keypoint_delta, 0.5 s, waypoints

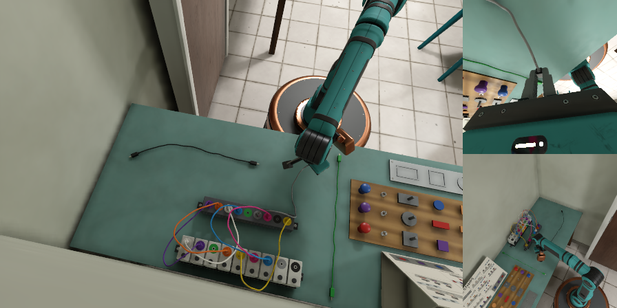R 300 903 388, 27 94 19, -54 -1 84, 12. Camera 1002, 2 91 42, 100 -2 0

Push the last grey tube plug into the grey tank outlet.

R524409358353501434372502419
